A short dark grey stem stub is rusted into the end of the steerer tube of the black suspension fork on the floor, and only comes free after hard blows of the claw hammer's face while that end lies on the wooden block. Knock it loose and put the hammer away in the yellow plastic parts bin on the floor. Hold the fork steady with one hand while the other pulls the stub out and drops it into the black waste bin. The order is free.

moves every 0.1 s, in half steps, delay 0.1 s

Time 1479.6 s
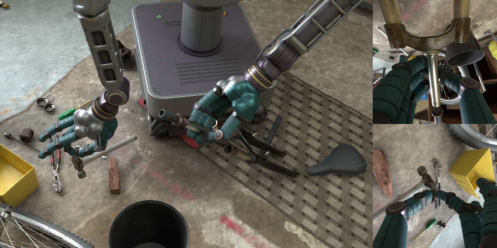C550 R421812474453588492415452479006t500479732i537624732m500514734r463624732e449625497 L530751451439573470534491407000t500510730i537494735m500488735r463499732e644600512

R487492499501478503500
R491492501501478503500
R492492499501478503500t500521490m500477490
R495492502502476501500
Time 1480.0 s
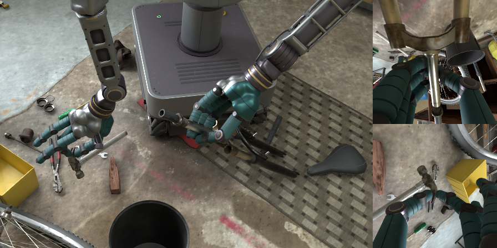C550 R417812473453587486420451465006t500479732i537624732m500514734r463624732e448625497 L530751451439573470534491407000t500510730i537494735m500488735r463499732e644600512

R497492503504476502500
R495492502503478503500
R497492501501478503500
R496492505501478503500
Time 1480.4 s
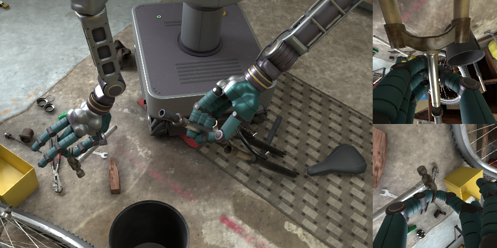C550 R416812473454586479429450451006t500480732i537624732m500514734r463624732e448626497 L530751451439573470534490407000t500510730i537494735m500488735r463499732e644600512

R498494506503478503500
R500496506503478503500
R500496506502478505500
R501496509500478504500
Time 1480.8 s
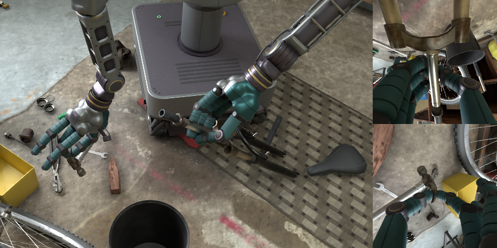C550 R415812473455585473439449440006t500480732i537624732m500514734r463624732e449626498 L530751451439573470534491407000t500510730i537494735m500488735r463499732e644600512

R504496510500476504500
R504496510502478505500
R506498511502478505500
R504498510501478507500
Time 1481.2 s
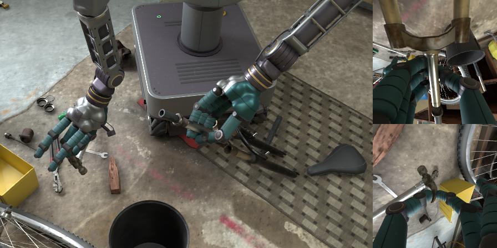C550 R416812475457583466452447430006t500480732i537624732m500514734r463624732e450629499 L530751451439573470534490407000t500510730i537494735m500488735r463499732e644600512

R505498513501478507500
R505498513501478507500
R504500512500478506500
R504502510500478506500
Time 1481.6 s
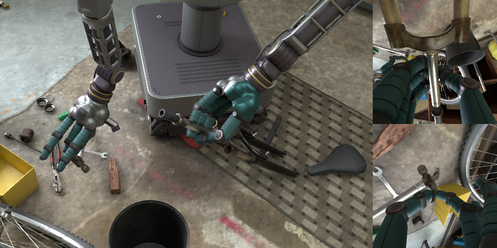C550 R417814476459582460467445423006t500480732i537624732m500514734r463624732e452632500 L530751451439573470534490407000t500510730i537494735m500488735r463499732e644600512

R506502511501478509500t500522490m500478491
R508502512501480509500
R507504514500480511500
R507506514500480511500
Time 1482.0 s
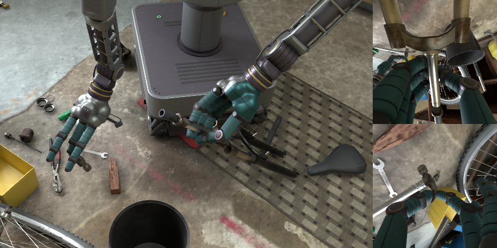C550 R418815478461579453483443419006t500480732i537624732m500514734r463624732e455636503 L530751451439573470534490407000t500510730i537494735m500488735r463499732e644600512

R507502509501482509500
R504498506501488507500
R502496505500494504500
hold
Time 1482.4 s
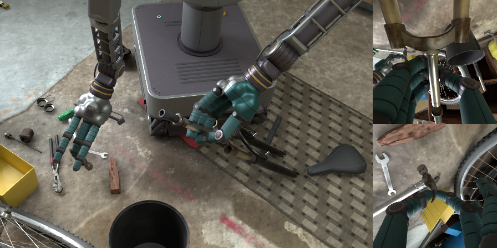C550 R419817480463577448497443418006t500480732i537624732m500514734r463624732e458641506 L530751451439573470534490407000t500510730i537494735m500488735r463499732e644600512

hold
hold
R501498498504500502500
R502504496506500502500
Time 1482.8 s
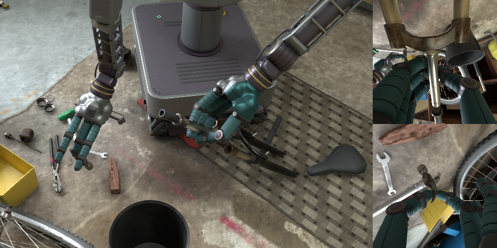C550 R419817480462576447498442418006t500480732i537624732m500514734r463624732e459642506 L530751451439573470534490407000t500510730i537494735m500488735r463499732e644600512

R502508494506500502500
R502508494506500500500
R502508494506500502500
R502506494506500502500
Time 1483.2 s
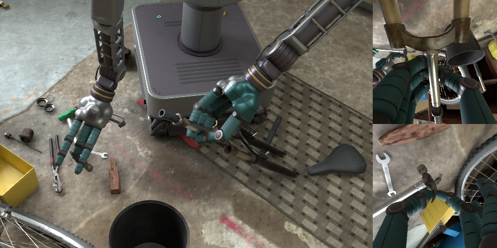C550 R419820479462577449499445417006t500480732i537624732m500514734r463624732e460643507 L530751451439573470534490407000t500510730i537494735m500488735r463499732e644600512

R505506498506500502500e498502504
R502500496e488500504
R500498500e490498504
R499494502503500499500e496498500
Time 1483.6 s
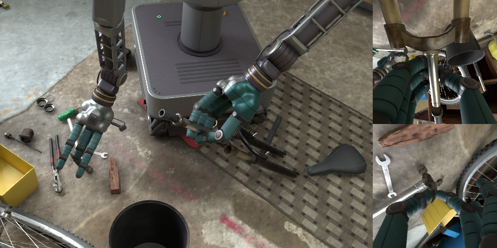C550 R419823478460578452499447415006t500480732i537624732m500514734r463624732e460645508 L530751451439573470534490407000t500510730i537494735m500488735r463499732e644600512

Re499496497
hold
hold
hold
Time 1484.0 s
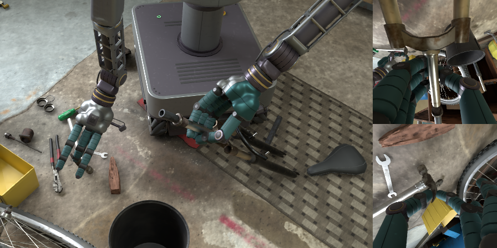C550 R419823478461579452499448415006t500480732i537624732m500514734r463624732e460644508 L530751451439573470534491407000t500510730i537494735m500488735r463499732e644600513

R500496500502500501500
R500498500
hold
R501494503502500501500
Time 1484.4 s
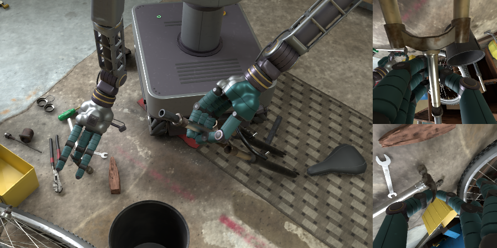C550 R419824478460579453499448415006t500480732i537624732m500514734r463624732e460645509 L530751451439573470534490407000t500510730i537494735m500488735r463499732e644600512

hold
hold
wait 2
R500494500502500501500
R500498500504500502500
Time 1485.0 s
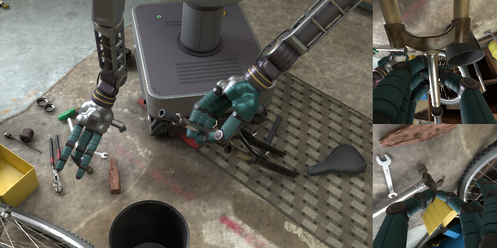C550 R419824478460579453499449414006t500480732i537624732m500514734r463624732e460645509 L530751451439573470534490407000t500510730i537494735m500488735r463499732e644600513

hold
hold
hold
R507496503498502504500e495512511
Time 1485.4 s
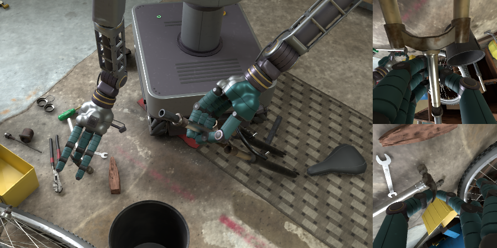C550 R419824478460579454500449414006t500480731i537624732m500514734r463624732e461645509 L530751451439573470534490407000t500510730i537494735m500488735r463499732e644600512

R513496505496502509500e492520520
R516496509494498508500e482522529
R516496509494494504500e473520528
R515496511494490500500e472514527
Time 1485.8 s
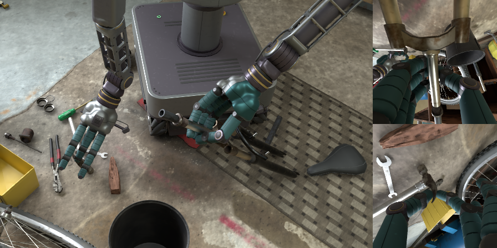C550 R421824479456576452502447415006t500481731i537624732m500515734r463624732e459647512 L530751451439573470534491407000t500510730i537494735m500488735r463499732e644600512

R517494511493488497500e476512522
R518494509493486495500e478510521
R515496511495486496500e476510521
R510492506495486496500e475508520
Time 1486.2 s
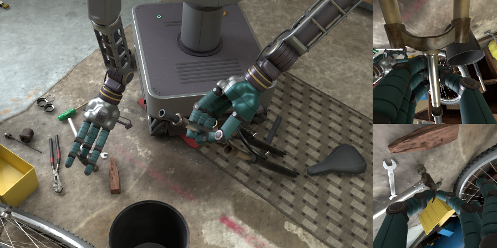C550 R424824481461574445508443418005t500481731i537624732m500514735r463624732e454649516 L530751451439573470534491407000t500510730i537494735m500488735r463499732e644600513

R511492509495488496500e475510520
R514492508495486496500e474510522
R513492510495486496500e474508522
R510490506495488496500e476506521
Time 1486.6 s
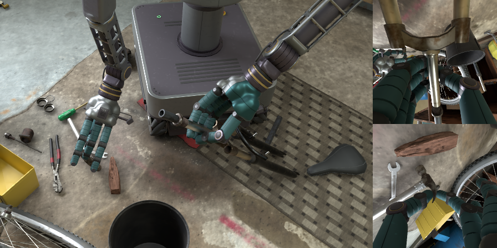C550 R427824482467573439514441421005t500481731i537624732m500515735r463624732e449651520 L530751451439573470534491407000t500510730i537494735m500488735r463499732e644600512

R510492506497490497500e482506518
Re490506513
R501494503498496499500
hold
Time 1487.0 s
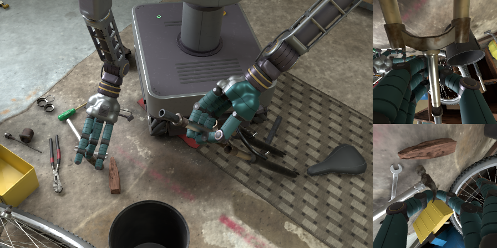C550 R429824483472572436518439423005t500481731i537624732m500515735r463624732e445651524 L530751451439573470534491407000t500510730i537494735m500488735r463499732e644600513

hold
hold
R500492500
hold
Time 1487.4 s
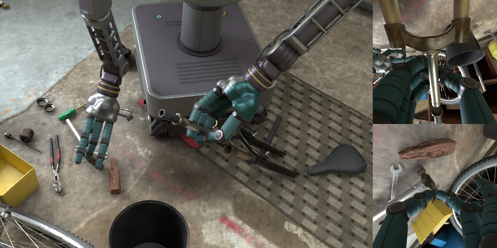C550 R429824483472572436518438423005t500481731i537624732m500515735r463624732e445652524 L530751451439573470534490407000t500510730i537494735m500488735r463499732e644600513

R495492496500504500500
R483490489500510500500
R473490482500512500500
R470494479502514501500
